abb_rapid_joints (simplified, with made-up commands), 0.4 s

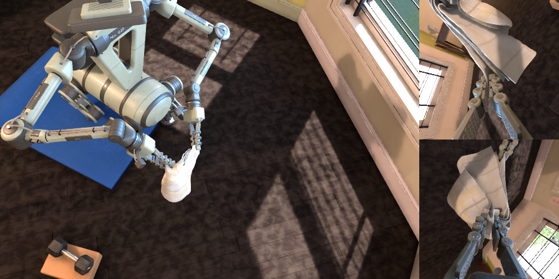R joints 67 75 -59 115 82 -63 -89, 589 -286 603, 54 29 -79, 60 52 60, 10. L joints 54 32 -83 110 7 -36 11, 582 -103 472, 63 -66 -40, -69 -26 -67, 2. Torso joints 11. Camera 1000 -649 1728, -27 42 -87, 80 60 4
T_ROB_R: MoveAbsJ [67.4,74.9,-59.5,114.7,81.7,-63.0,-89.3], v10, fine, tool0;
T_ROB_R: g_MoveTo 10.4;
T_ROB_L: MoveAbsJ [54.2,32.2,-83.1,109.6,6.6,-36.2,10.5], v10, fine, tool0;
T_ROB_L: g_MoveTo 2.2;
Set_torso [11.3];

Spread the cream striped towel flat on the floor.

T_ROB_R: MoveAbsJ [64.9,74.6,-58.1,109.5,87.8,-56.4,-85.6], v60, fine, tool0;
T_ROB_R: g_MoveTo 6.0;
T_ROB_L: MoveAbsJ [62.1,33.9,-86.2,116.5,5.7,-49.2,2.4], v150, fine, tool0;
T_ROB_L: g_MoveTo 0.3;
